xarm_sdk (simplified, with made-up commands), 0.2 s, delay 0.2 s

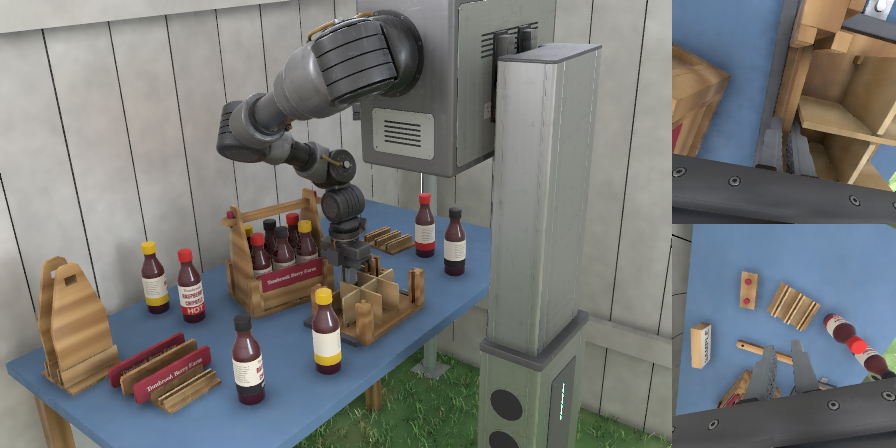R 501 -340 282, 0 0 -100, -84 -55 0, 18. L 333 -2 47, -1 1 -100, -100 1 1, 7. Base. Camera -541 1003 741, 62 -69 -37, -76 -65 -5
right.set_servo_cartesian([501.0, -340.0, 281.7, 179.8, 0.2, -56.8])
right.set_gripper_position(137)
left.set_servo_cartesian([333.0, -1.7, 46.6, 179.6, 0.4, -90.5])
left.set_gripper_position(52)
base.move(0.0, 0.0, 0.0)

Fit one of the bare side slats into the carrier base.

right.set_servo_cartesian([500.9, -340.2, 281.7, 179.8, 0.2, -56.8])
left.set_servo_cartesian([333.2, -1.7, 43.0, 179.7, 0.4, -90.5])
left.set_gripper_position(0)
